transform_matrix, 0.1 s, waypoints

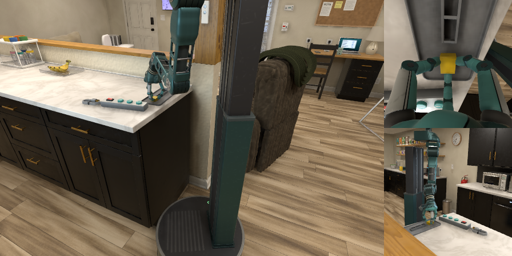R 252 -383 26, 0 0 -100, -62 79 0, 33, tips 0 -25 151, 22 13 151, -20 12 151. Base. Camera 121 814 491, -7 -87 -49, -100 7 1
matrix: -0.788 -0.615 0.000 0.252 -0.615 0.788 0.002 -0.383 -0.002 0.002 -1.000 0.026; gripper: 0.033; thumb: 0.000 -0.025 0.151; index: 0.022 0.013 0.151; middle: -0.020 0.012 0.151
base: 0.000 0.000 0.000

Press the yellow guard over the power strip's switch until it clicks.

matrix: -0.785 -0.620 -0.001 0.252 -0.620 0.785 0.000 -0.383 0.001 0.000 -1.000 0.031; gripper: 0.018; thumb: 0.000 -0.006 0.143; index: -0.001 0.000 0.139; middle: 0.001 -0.001 0.139
